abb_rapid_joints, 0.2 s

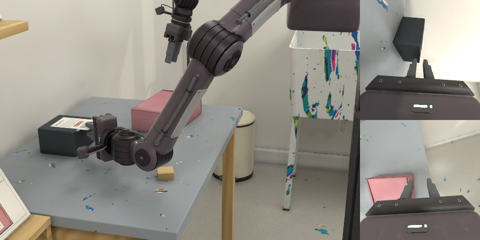R joints 85 45 -97 94 -65 -10 -39, 556 -186 162, 23 11 -97, -7 -99 -13, 36. L joints 44 46 -110 49 59 24 4, 607 299 76, 80 -60 -9, 7 -5 100, 16. Torso joints 810. Base. Camera -66 1453 576, 32 -88 -34, -94 -34 -2
T_ROB_R: MoveAbsJ [85.4,45.4,-97.2,93.5,-65.4,-9.5,-38.7], vmax, fine, tool0;
T_ROB_R: g_MoveTo 36.0;
T_ROB_L: MoveAbsJ [44.5,45.9,-110.3,49.2,58.6,24.3,3.6], vmax, fine, tool0;
T_ROB_L: g_MoveTo 16.1;
Set_torso [810.3];
Set_base [0.0,0.0,0.0];

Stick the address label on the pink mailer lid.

T_ROB_R: MoveAbsJ [85.4,45.5,-97.2,93.7,-65.4,-9.6,-38.6], vmax, fine, tool0;
T_ROB_L: MoveAbsJ [44.8,44.5,-109.7,48.3,57.2,23.7,3.5], vmax, fine, tool0;
T_ROB_L: g_MoveTo 14.6;
Set_base [0.1,0.0,0.0];
